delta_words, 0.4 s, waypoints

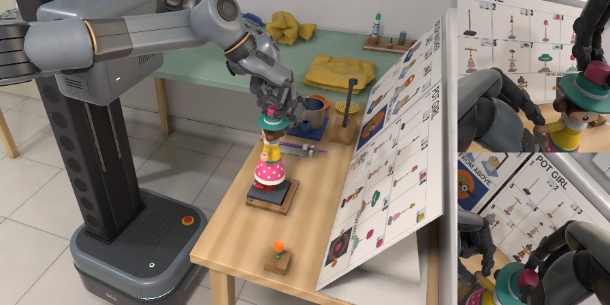R 77 441 733, 0 100 -1, 98 -1 -22, 14, tips 18 32 122, 25 66 124, 6 59 124, -14 43 57. L 103 531 787, -31 67 -67, -91 0 42, 2, tips 16 -32 124, 24 -55 124, 6 -45 64, -14 -43 57. Base. Camera 680, -2 60 80, 100 3 0

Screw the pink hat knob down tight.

R right 0 tipaway 0 open 4t501498500i500503500m500502500r500500500 L left 2 away 2 ccw 1 close 2t502485495i499510496m500500500r500501500 B500500500
